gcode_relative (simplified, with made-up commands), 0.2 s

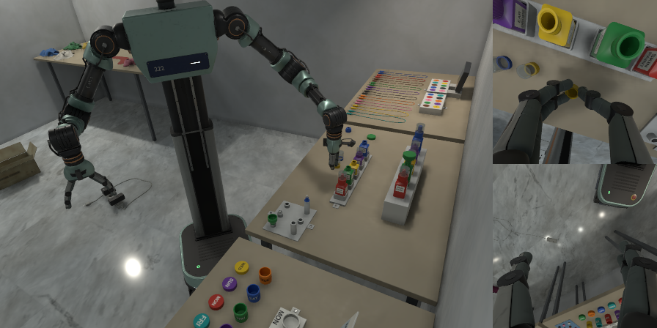R 410 -386 222, 0 0 -100, -21 98 0, 126, tips 0 -75 146, 12 74 147, -12 74 147. L 337 549 79, -7 6 -100, 86 -51 -9, 7, tips 0 12 143, 12 -11 145, -12 -15 146. Base. Camera 1419 -7 897, -82 14 -55, 23 97 -9

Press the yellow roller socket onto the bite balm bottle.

T2 G91 G1 X8.4 Y34.4 Z24.4 A0.4 B0.6 C0.0 S0.0
